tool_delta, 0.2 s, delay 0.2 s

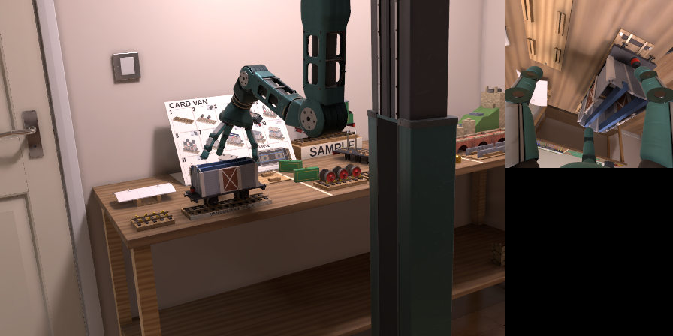R -93 304 1407, -31 95 -9, 30 0 -96, 148, tips 0 -85 152, 73 42 152, -73 42 152. Base. Camera 436, -2 24 97, 100 7 0

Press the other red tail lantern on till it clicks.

R499501501500500500500t500500500i499500500m500500500 B500500500
